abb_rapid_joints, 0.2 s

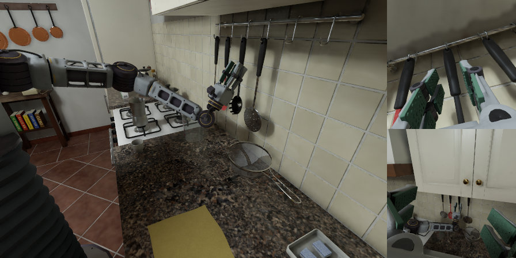R joints 84 15 -26 124 -111 75 51, 372 80 735, 39 92 -7, 86 -39 -31, 112. L joints 70 60 -94 61 -64 -88 -41, 694 667 393, 40 41 82, 71 -71 1, 39. Torso joints 469. Camera 801 -90 535, -32 81 -48, 94 35 -3
T_ROB_R: MoveAbsJ [83.5,15.2,-26.2,123.6,-111.2,74.5,50.6], vmax, fine, tool0;
T_ROB_R: g_MoveTo 111.9;
T_ROB_L: MoveAbsJ [70.2,60.4,-93.7,61.4,-64.3,-88.2,-41.2], vmax, fine, tool0;
T_ROB_L: g_MoveTo 39.5;
Set_torso [468.6];

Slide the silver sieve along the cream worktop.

T_ROB_R: MoveAbsJ [83.6,15.1,-26.2,123.6,-111.2,74.6,50.7], vmax, fine, tool0;
T_ROB_L: MoveAbsJ [69.6,63.7,-93.1,69.1,-62.8,-89.3,-44.9], vmax, fine, tool0;
